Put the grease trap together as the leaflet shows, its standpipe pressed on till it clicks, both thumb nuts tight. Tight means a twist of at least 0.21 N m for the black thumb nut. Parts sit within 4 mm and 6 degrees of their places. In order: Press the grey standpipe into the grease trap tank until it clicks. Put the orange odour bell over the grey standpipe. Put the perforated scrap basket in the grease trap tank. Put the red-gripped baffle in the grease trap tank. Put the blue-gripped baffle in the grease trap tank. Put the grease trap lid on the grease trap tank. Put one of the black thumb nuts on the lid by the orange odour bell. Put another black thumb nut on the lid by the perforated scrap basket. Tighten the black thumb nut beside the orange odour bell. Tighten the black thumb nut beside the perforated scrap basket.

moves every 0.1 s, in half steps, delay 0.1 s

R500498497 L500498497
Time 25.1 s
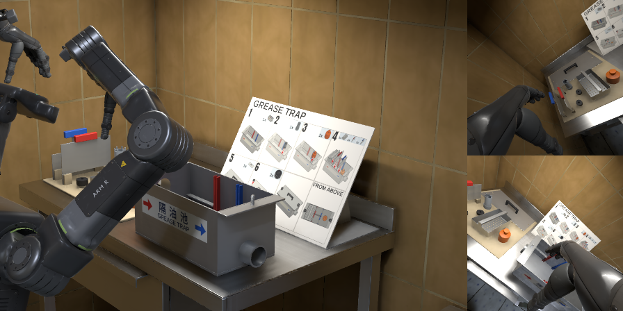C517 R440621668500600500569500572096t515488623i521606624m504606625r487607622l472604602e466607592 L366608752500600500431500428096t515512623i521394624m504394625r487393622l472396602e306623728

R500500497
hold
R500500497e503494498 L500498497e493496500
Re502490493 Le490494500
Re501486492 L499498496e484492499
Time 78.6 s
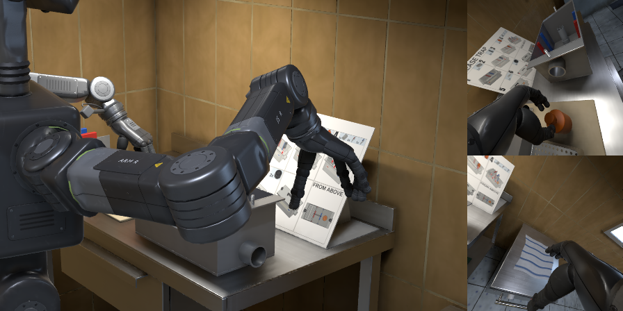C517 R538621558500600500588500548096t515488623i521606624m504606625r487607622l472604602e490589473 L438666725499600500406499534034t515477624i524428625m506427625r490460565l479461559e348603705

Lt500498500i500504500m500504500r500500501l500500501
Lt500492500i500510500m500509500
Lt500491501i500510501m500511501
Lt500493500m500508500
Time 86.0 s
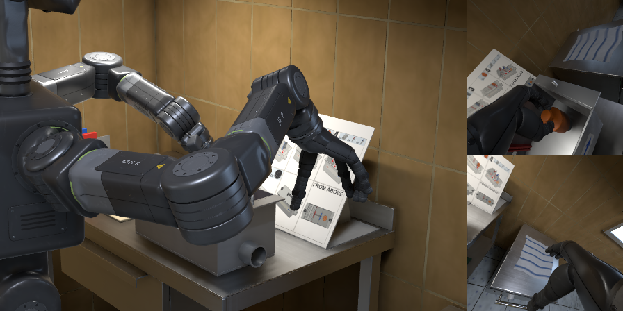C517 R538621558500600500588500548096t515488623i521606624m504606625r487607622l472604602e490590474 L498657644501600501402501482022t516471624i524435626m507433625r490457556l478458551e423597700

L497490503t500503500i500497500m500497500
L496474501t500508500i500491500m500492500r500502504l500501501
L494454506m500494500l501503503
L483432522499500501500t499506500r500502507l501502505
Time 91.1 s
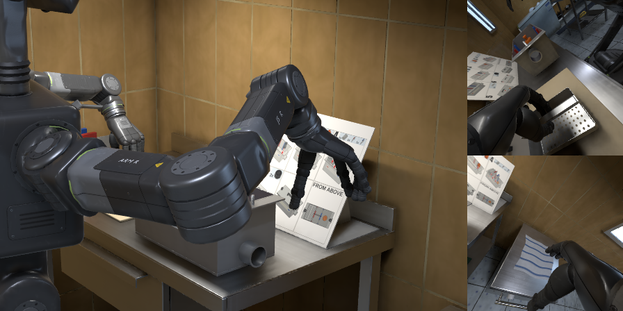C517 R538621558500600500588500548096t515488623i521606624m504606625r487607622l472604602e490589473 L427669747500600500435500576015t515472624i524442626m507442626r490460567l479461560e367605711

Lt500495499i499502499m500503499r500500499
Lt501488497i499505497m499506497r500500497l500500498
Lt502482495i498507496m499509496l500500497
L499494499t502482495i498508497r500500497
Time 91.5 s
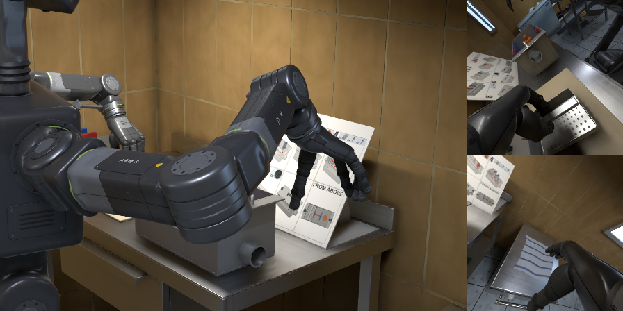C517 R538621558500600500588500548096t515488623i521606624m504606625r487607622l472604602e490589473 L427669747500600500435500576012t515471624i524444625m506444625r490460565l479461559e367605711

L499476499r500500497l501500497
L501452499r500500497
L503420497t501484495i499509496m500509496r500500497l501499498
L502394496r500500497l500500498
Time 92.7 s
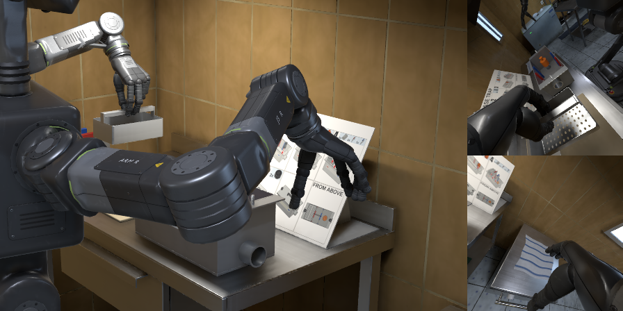C517 R538621558500600500588500548096t515488623i521606624m504606625r487607622l472604602e490589473 L435625735500600501435499576011t515470624i524444625m507444625r490459557l479460552e364595710

L559494397
L560496395
L560498395
L560498395e528492503
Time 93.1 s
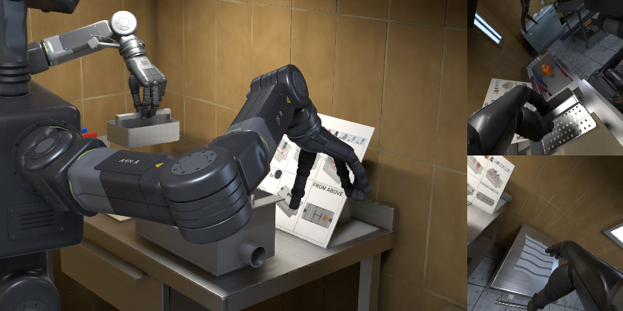C517 R538621558500600500588500548096t515488623i521606624m504606625r487607622l472604602e490590473 L448624712499600501435499576011t515470624i524444625m507444625r490458556l478459551e366595711

L560498395e537486504
L560500398e542488504
L557506406496500501500e549486502
L550510419494500503500e554488501
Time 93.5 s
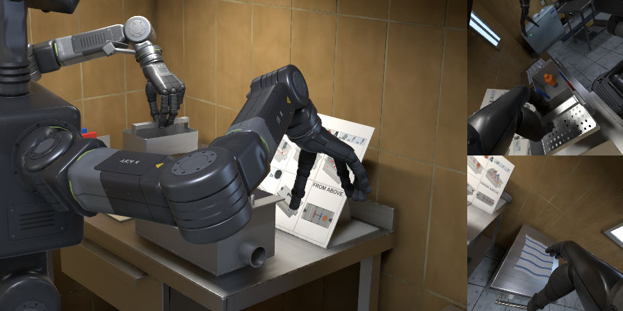C517 R538621558500600500588500548096t515488623i521606624m504606625r487607622l472604602e490590474 L461624692499600501435499576011t515470624i524444625m507444625r490458556l478459551e375592711

L538514444493500507500
L526516467491500508500
L513514485493500507500
L506510494494500506500
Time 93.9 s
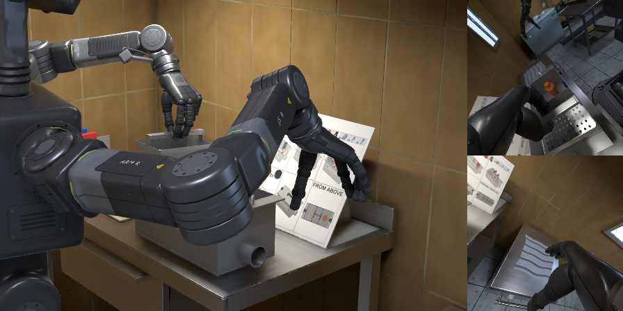C517 R538621558500600500588500548096t515488623i521606624m504606625r487607622l472604602e490590473 L468628681494600496435500576011t515470624i524444625m507444625r490458556l478459551e383592712

L500506500
L500502500t502483495i498507498m498510495r500499499
hold
hold
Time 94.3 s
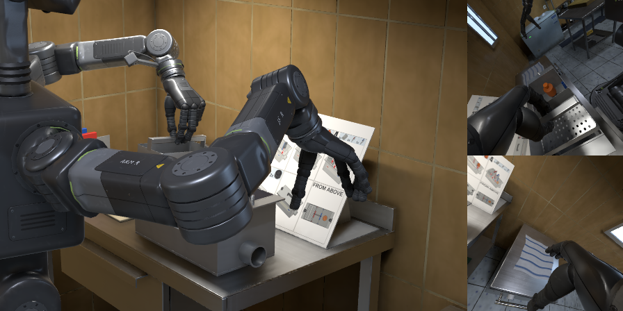C517 R538621558500600500588500548096t515488623i521606624m504606625r487607622l472604602e490590474 L469629681492599494435500576011t515470624i524444625m507444625r490458556l478459551e384592712

hold
hold
hold
L496496501
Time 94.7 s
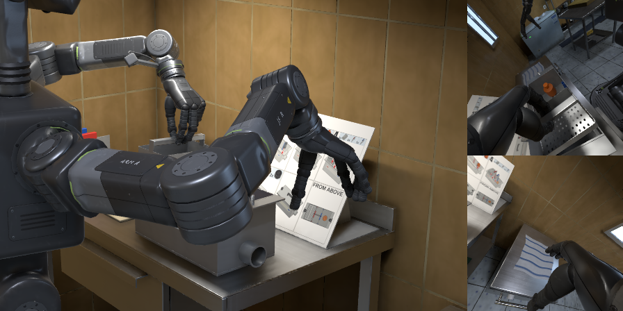C517 R538621558500600500588500548096t515488623i521606624m504606625r487607622l472604602e490590474 L469629681492600494435500576011t516470624i523444626m506445625r490457556l478459551e384592712

hold
Lt500483495i499508497m500509495
hold
hold
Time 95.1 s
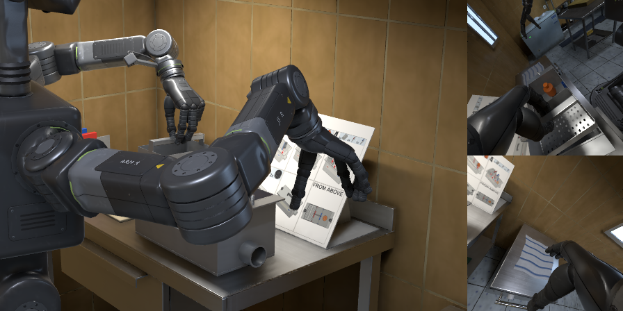C517 R538621558500600500588500548096t515488623i521606624m504606625r487607622l472604602e490590473 L468629681492600494435500576011t516470624i523444626m506445625r490457556l478459551e383592712

L500500497499502501500
L501502499497506503500
L501502499496508504500
L501502499496510504500
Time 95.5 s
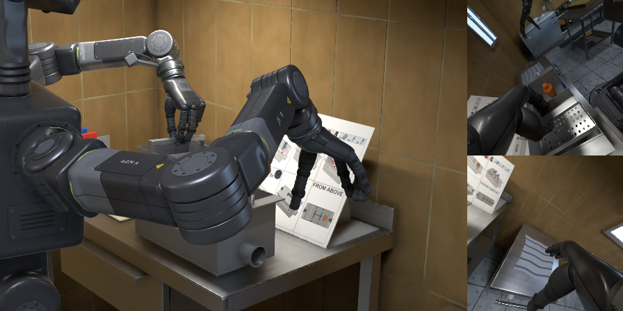C517 R538621558500600500588500548096t515488623i521606624m504606625r487607622l472604602e490590473 L469630681491599493437500578011t515470624i524444626m507445625r490457556l478459551e385593712

L500508497
L499510499
L499508501
L500504506
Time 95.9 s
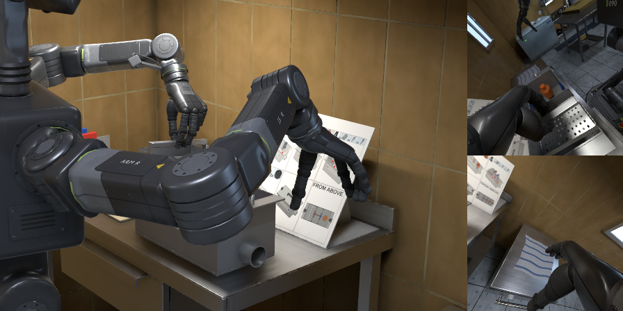C517 R538621558500600500588500548096t515488623i521606624m504606625r487607622l472604602e490590473 L469632681489599491440500580011t515470624i524444626m507445625r490457556l478459551e386594712

L501500510
L501498513
L498504507501500499500
L497512500503500497500
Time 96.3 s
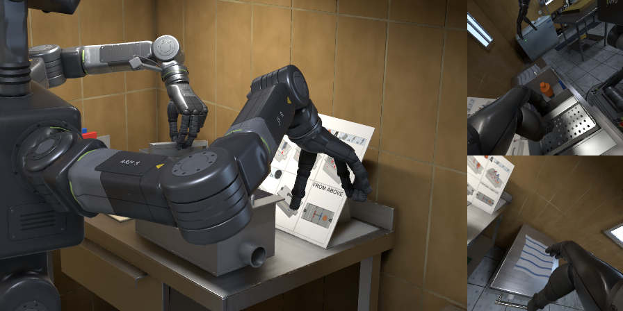C517 R538621558500600500588500548096t515488623i521606624m504606625r487607622l472604602e490590474 L469633683489599491440501580011t515470624i524444626m507445625r490457556l478459551e386594712

L493522496507500493500
L490532493510500490500
L489546491507500490500
L489556491506500492500
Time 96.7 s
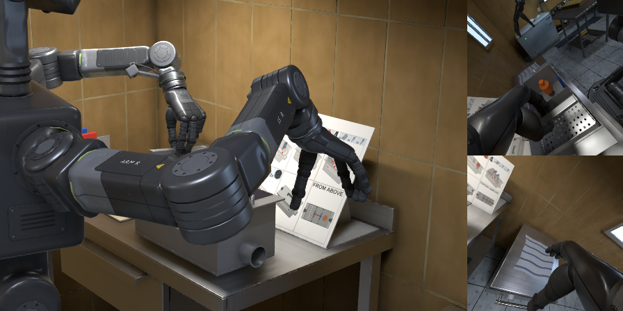C517 R538621558500600500588500548096t515488623i521606624m504606625r487607622l472604602e490590473 L468639682494600496440499580011t515470624i524444626m507445625r490457556l478459551e382597712

L492558494e484514501
L496554496e497510500
L499540499
L499528499
